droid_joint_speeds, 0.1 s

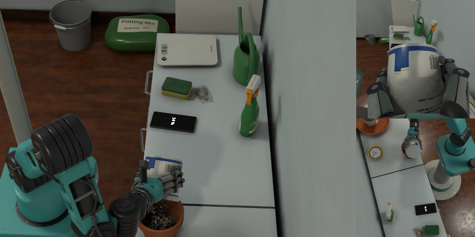R joints 51 32 137 -72 32 -13, 354 -7 222, 32 88 -36, 94 -26 21, 94, tips 0 -58 122, 19 48 123, 0 50 123, -19 53 124. Camera 439 -962 1449, -3 68 -73, 100 4 0

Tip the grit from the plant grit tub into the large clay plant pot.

[0.10, 0.22, -0.06, -0.19, 0.07, -0.06, 0.26, 0.000, 0.000, 0.000, 0.000, 0.000, 0.000, 0.000, 0.000, 0.000, 0.000, 0.000, 0.000]
